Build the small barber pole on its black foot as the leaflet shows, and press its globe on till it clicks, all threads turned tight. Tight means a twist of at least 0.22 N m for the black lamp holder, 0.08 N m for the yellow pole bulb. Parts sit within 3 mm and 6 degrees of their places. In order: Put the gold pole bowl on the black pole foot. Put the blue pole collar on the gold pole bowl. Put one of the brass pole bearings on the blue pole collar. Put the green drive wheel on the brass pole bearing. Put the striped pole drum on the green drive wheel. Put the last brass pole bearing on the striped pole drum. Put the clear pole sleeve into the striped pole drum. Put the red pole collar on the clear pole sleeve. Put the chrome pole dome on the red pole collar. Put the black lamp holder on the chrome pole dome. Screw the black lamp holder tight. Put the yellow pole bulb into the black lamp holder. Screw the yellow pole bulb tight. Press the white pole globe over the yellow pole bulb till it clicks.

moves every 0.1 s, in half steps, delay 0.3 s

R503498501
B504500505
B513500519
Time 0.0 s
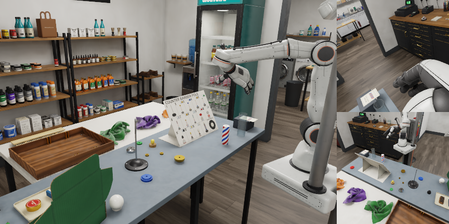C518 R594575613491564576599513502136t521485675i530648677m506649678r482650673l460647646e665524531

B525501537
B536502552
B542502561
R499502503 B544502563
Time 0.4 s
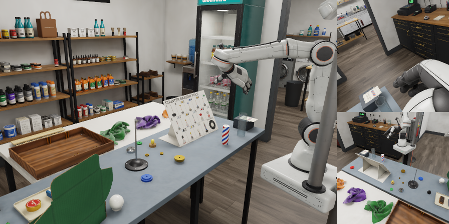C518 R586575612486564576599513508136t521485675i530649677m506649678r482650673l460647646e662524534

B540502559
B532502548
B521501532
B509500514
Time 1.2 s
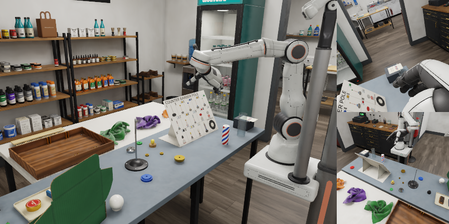C518 R551575606469564570594512531136t521484675i530648677m506649678r482650673l460647646e643524548

hold
Ri499500500m500491500r500498500
Ri496500500m500463493r500472500l501489505
Ri493500500m501429466r501427480l505450508
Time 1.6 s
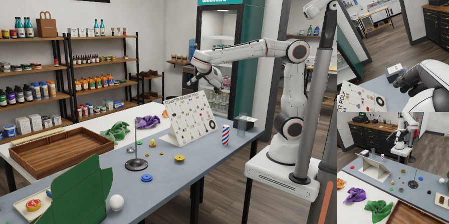C518 R551575606469564570594512531136t521484675i530648677m506649678r482650673l460647646e643524548

Ri493500499m503430436r503415438l510415480
Rm503460446r503448428l509427439
Rr502485455l506467439
Rm500497490l500498464
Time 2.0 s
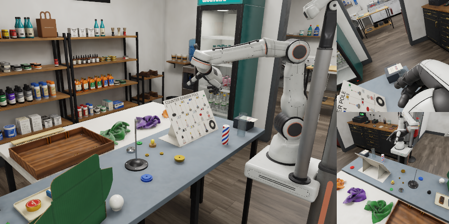C518 R551575606469564570594512531104t521484675i523647677m507574639r484571645l465587650e643524548

Rm500499493r501500497l500501492
R502502499t500502501i500499500r500501494l500501495
R498516494497494499500t500508501i500493500
R493534487494486496500t500511501i500492499
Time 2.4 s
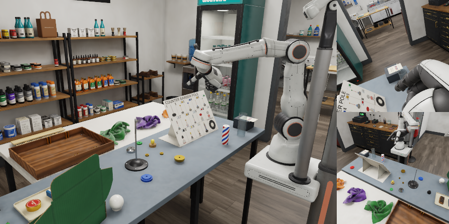C518 R551575606469564570594512531097t521484675i521643678m508562608r486556600l470555588e643524548

R488556479492478494500t500513501i500492499
R484570474489472493500i500491500
R483580470488468491500i500488500
R480582469488466490500t500503498i500488500
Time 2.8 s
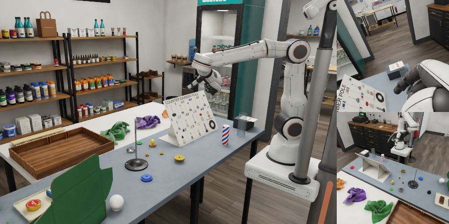C518 R548585602463568564590511541076t522499679i521632678m508562606r486557594l470555585e644524548

R480582469490466489500t500509500i500489500
R478582469490466489500t500511500i500488493
R478582469490466489500t500511500i500493497
R478582469490466489500t500510500i500496494
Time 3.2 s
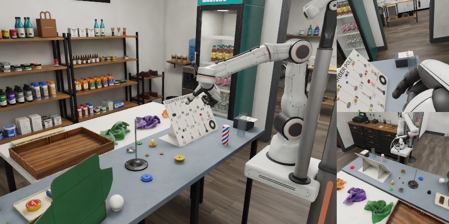C518 R543601596456574551581507559064t522504677i522618678m508562606r486557594l470555585e645524548

R479582471491466486500t500509498
R477582472491466486500t500509493
R477582470491466486500t500507497i500495498m500500499r500500499
R477582470493464487500t501518500i502482495m500500496r500500496l501501497
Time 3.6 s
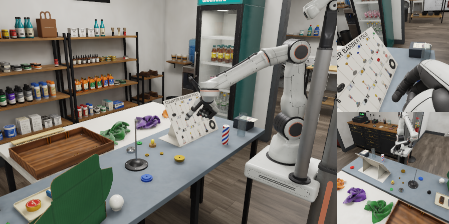C518 R537622588453582534562504578044t522520676i522608671m508562606r486557594l470555585e642524547

R477582470495464487500t500497504i500502500m501500500r500500499l501500500
R477580472495466487500t500495498m500500501r500500501l500500501
R477578472497468486500t500500497i499503501m500500501r500500501l500500501
R478572474498468488500t501520498i502482496m500500496r500501497l500501497
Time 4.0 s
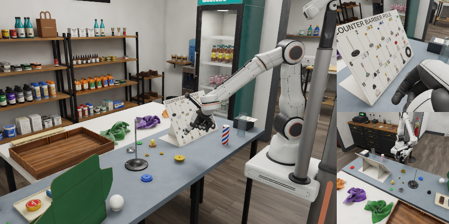C518 R532641580455587519541501591033t522527675i522603669m509562604r486557593l470556584e635525546

R482558479499474490500t500498497i500502500m500500501r500500501l500500501
R489540487497482492500t496492496i499510502m500500502r500500501
R495518493t496489496l501500502
Rt500496498l501500500
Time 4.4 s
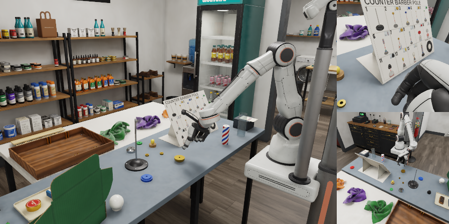C518 R528654575460591510524499597022t523536672i523596668m509562603r486557592l469556583e625527545

hold
hold
R501500502
hold
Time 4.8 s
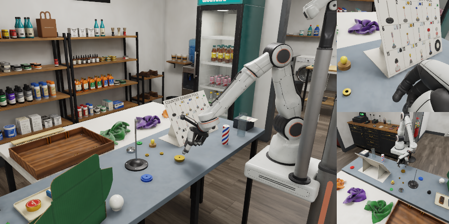C518 R527657574461592508520500598039t521525668i521608670m509562606r486557594l470556585e623528545

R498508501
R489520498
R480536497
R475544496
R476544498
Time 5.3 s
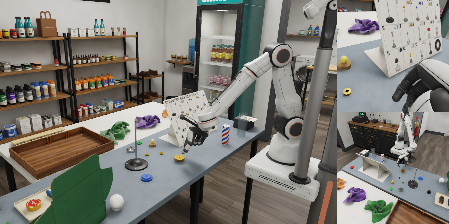C518 R526658574461592508520500598039t521525668i521608670m509562606r486557594l470556585e621529544

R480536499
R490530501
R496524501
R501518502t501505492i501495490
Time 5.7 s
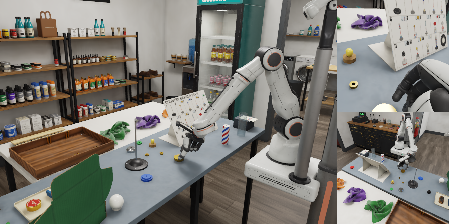C518 R520669573461592508520500598039t521525668i521609670m509562606r486557594l470556585e610534543

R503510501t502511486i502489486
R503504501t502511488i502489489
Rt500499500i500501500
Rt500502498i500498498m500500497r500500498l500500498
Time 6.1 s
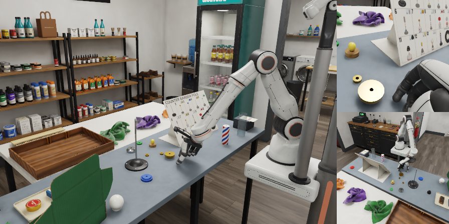C518 R519673573461592508520500598033t522529663i522604663m509562606r486557594l470556585e607536543

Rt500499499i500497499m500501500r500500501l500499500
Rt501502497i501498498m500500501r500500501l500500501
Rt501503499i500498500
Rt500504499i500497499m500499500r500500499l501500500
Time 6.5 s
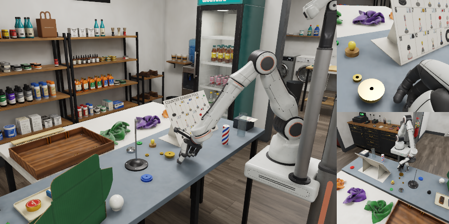C518 R519673573461592508520500598024t523535656i524598657m509562604r486557593l470556583e607536543

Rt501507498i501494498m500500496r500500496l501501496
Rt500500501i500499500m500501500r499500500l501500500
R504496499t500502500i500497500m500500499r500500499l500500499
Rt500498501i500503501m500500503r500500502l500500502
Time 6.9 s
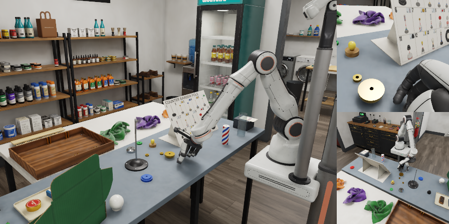C518 R519673573461592508520500598018t524538654i524594656m509561605r486557593l470555584e607536543

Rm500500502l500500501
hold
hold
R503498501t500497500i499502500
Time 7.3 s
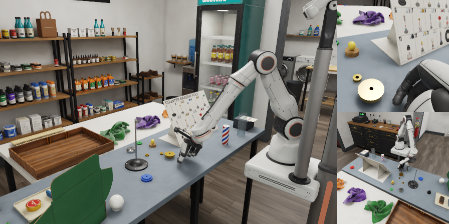C518 R520673573461592508520500598018t524539654i525594656m509562605r486557593l470556584e607535543

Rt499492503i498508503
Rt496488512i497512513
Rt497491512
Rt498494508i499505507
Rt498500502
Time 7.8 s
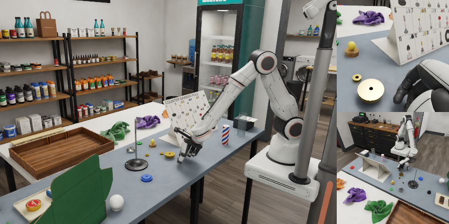C518 R520673573461592508520500598027t523533657i523601659m509562606r486557594l470556584e607535543

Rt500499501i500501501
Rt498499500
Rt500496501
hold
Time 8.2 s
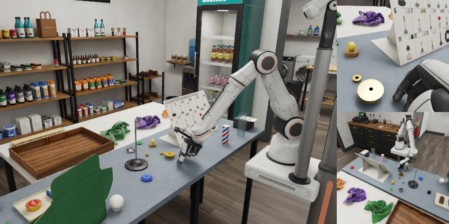C518 R520672573461592508520500598036t520528667i521608669m509562606r486557594l470556584e607535543

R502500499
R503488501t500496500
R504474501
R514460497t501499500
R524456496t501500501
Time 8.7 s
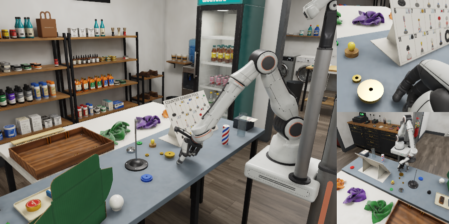C518 R520672573461592508520500598038t521526668i521608670m509562606r486557594l470556584e608535543

R524458496t500501501
R520466497
R512480498
hold
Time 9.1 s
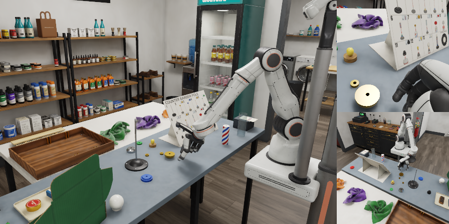C518 R524663572461592508520500598040t521524668i521609670m509562606r486557594l470556584e616531543

hold
hold
R488496513
R473494525
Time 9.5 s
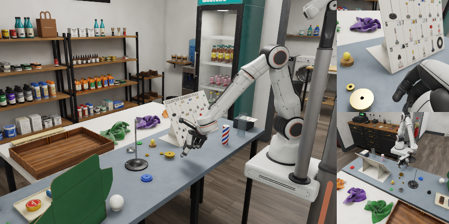C518 R525661572461592508520500598039t521525669i521609670m509562606r486557594l470556584e619530544

R458496536
R450498544
R457500539
R468502529
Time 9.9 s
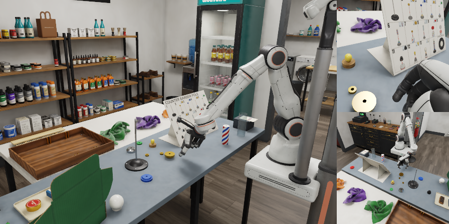C518 R521660575461592508520500598039t521525669i521609670m509562606r486557594l470556584e616531545

R486500514
R497498503
hold
hold
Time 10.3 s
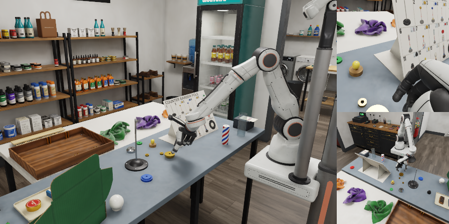C518 R512661582462592507520500598039t521525669i521609670m509562606r486557594l470556584e610533547

R492516503
R480534505
R477540506
R482534504
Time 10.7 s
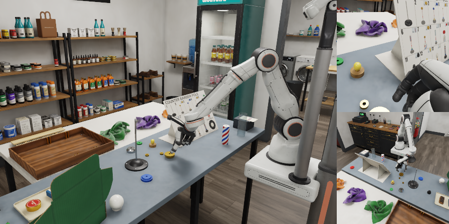C518 R511661582461592508520500598039t521525669i521609670m509562606r486557594l470556584e609534547

R491530503
R496526501t500502496i500497495
R501516502t502508486i502492486
R503506501t503511487i503489488
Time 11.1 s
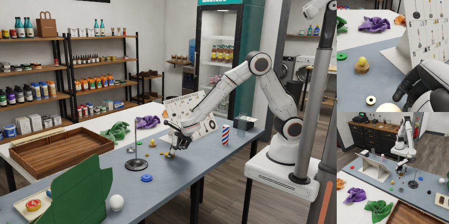C518 R507670583461592508520500598039t521525669i521609670m509562606r486557594l470556584e601539547

Rt501505498i500500502
Rt498501506i500495505m500500497r500501498l501500498
Rt498504506i501489502m500499495r500500496l501501496
Rt499508502i501487498r500500496
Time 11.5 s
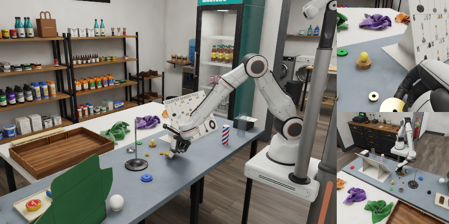C518 R506673584461592508520500598031t524531657i523605659m509562606r486557594l470556584e599540547

Rt501511497i501489495m500500495r500500496l501501496
R502500499t501513495m500500495r500500496l501501497
R502496499m500500496r500501496l500501497
R499476498500498500500t501512496m500500496r500501496l500501497
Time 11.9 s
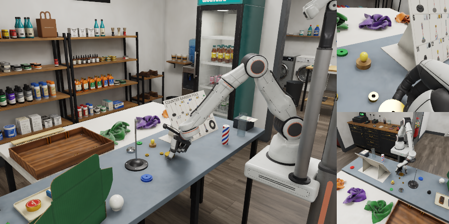C518 R506673584461592508520500598032t521529665i522602664m509561601r486557590l470557581e600540547

R494452496m500500496r500501496l500501497
R484424491500494500500t501511497m500500496r500501496l500501497
R475408483500492500500t501510497m500501496r499501497l500501497
R465402481500490500500
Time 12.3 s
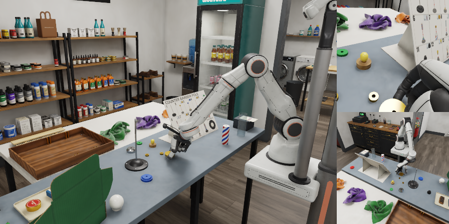C518 R506670583461592507519500598031t521530662i522603663m509561595r486558584l470558576e602538547

R460404476500488500500m500502498r499502498
R455404476500486500500
R455402474501486502500
R455404474501484502500
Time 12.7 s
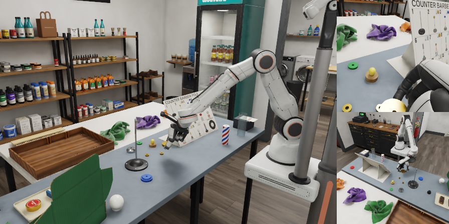C518 R499651579461592505513500599032t522530662i522603663m509562590r486559581l469559573e610534546

R455408474500482500500
R452406473498480501500
R452410473499482503500
R449410471499482503500
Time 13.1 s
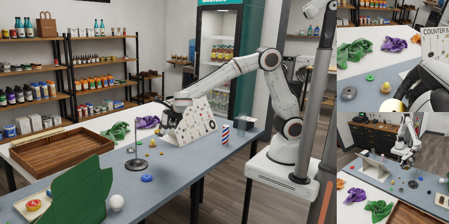C518 R489630573461592501502499600032t522530662i522603662m509564589r485560580l469559573e613532546

R450418473500482500500
R460436478501484502500
R471454483499488503500
R487476492
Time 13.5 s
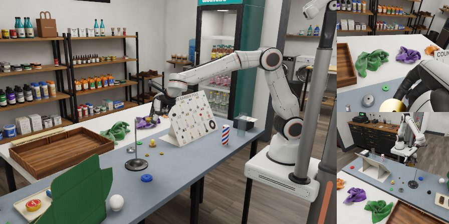C518 R478611566461592495488500599032t522530662i522603662m509564589r485560580l469559573e612532545

hold
hold
R504496501
R504496499501500502500
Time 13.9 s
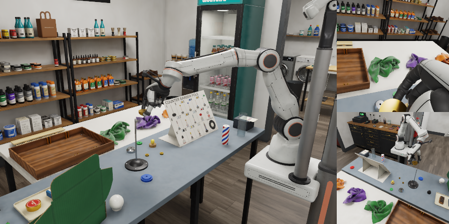C518 R472603563462592493482500598032t522530662i522603662m509564589r485560580l469559573e610533545

hold
R495500498
R483502495
R472506493501500497500
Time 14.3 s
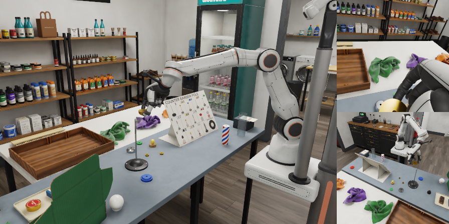C518 R472603563461592493481500598032t522530662i522603662m509564589r485560580l469559573e611533545

R465506491
R464506489
R469504490500500500500
R481502494
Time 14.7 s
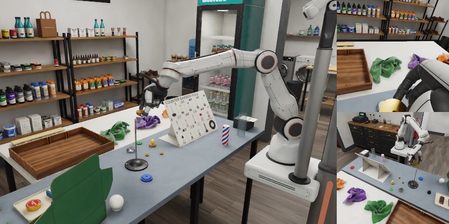C518 R468604562462592493481500598032t522530662i522603662m509564589r485560580l469559573e605537544

R493504498500500500500
R500506500
R504508501
R504508501
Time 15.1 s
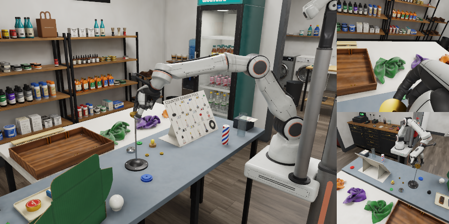C518 R461606560463593493482500598032t522530662i522603662m509564589r485560580l469559573e599540543

R504508501
R503506501
hold
hold
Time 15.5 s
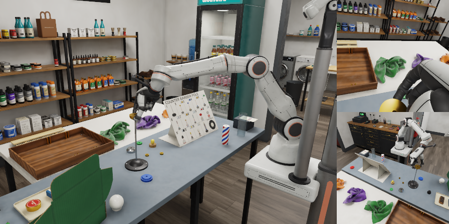C518 R461608560463593493481500598032t522530662i522603662m509564589r485560580l469559573e599541543

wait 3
R504496499
hold
hold
R504496501
hold
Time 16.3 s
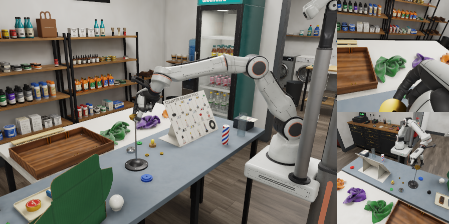C518 R461609560463592493482500598032t522530662i522603662m509564589r485560580l469559573e599541543

R504500501
R504520501
R504544501
R503570501
R502588499
R504594499
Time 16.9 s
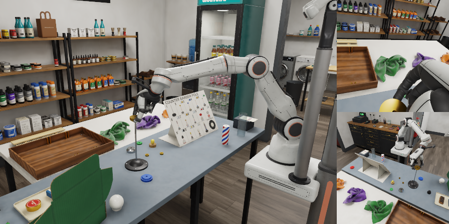C518 R462613560463592493482500598032t522529662i522603662m509564589r485560580l469559573e599541543

R504590501
R504592501
R504592501
R504594501
